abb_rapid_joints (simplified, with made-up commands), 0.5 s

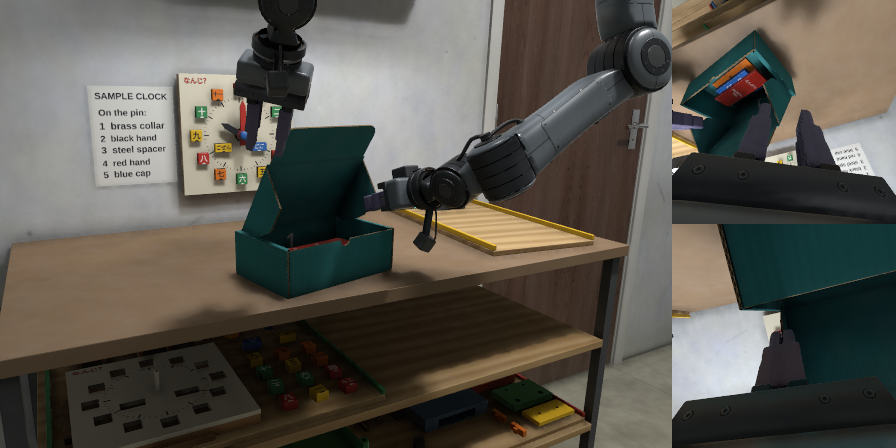R joints -17 -3 -46 74 71 3 22, 354 -129 124, 85 -42 -32, 45 89 4, 2. L joints 68 47 -102 117 -41 -36 75, 422 115 248, 35 -29 -89, 88 42 21, 31. Torso joints 652. Base. Camera -19 775 314, 43 -87 -23, -89 -45 1
T_ROB_R: MoveAbsJ [-16.7,-3.3,-45.8,74.0,70.7,3.3,21.9], v10, fine, tool0;
T_ROB_R: g_MoveTo 1.7;
T_ROB_L: MoveAbsJ [67.9,47.1,-102.2,117.2,-41.2,-35.5,74.9], v10, fine, tool0;
T_ROB_L: g_MoveTo 31.2;
Set_torso [652.0];
Set_base [0.0,0.0,0.0];

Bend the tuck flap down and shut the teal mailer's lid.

T_ROB_R: MoveAbsJ [-16.4,-3.7,-45.7,73.0,71.2,4.0,22.2], v10, fine, tool0;
T_ROB_R: g_MoveTo 0.3;
T_ROB_L: MoveAbsJ [78.0,36.9,-100.0,113.7,-60.4,-24.9,73.7], v150, fine, tool0;
T_ROB_L: g_MoveTo 39.9;
Set_base [0.2,0.1,0.0];
